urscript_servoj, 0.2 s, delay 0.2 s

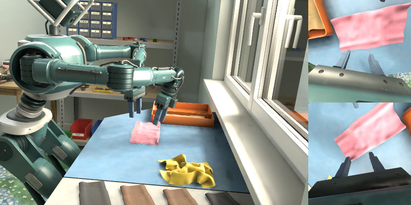R joints 91 13 -95 72 105 -92 -102, 481 -35 822, -24 1 -97, 34 94 -7, 55. L joints 93 29 -97 118 86 -84 67, 369 62 815, 6 0 -100, -38 -93 -2, 55. Torso joints 267. Base. Camera 520 -1227 1242, -5 96 -28, 100 7 6
servoj([1.5880, 0.2333, -1.6618, 1.2518, 1.8263, -1.6107, -1.7753]) # right
rq_move(127) # right
servoj([1.6267, 0.4991, -1.6963, 2.0560, 1.5071, -1.4584, 1.1736]) # left
rq_move(128) # left
set_torso([0.267])
set_base([0.000, 0.000, 0.0000])

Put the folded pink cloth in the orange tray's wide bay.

servoj([1.5618, 0.1196, -1.6621, 1.1118, 1.8458, -1.6318, -2.0546]) # right
rq_move(118) # right
servoj([1.5957, 0.4098, -1.6920, 1.9840, 1.4897, -1.4588, 1.4657]) # left
rq_move(119) # left
set_base([0.000, 0.000, 0.0001])
